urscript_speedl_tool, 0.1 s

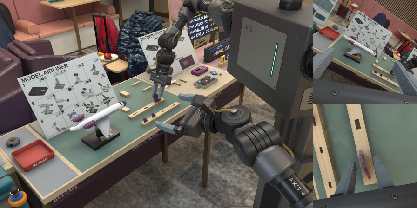R -23 733 1293, -24 94 -24, -72 0 70, 31. L 29 441 688, -74 19 65, 59 -30 75, 110. Base. Camera 787, -2 52 86, 100 3 0

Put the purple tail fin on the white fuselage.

speedl(in_tool([-0.002, 0.001, 0.013, 0.00, 0.00, 0.00]), a=5) # right
rq_move(182) # right
speedl(in_tool([0.000, 0.000, 0.000, 0.00, 0.00, 0.00]), a=5) # left
rq_move(0) # left
set_base([0.000, 0.000, 0.00])
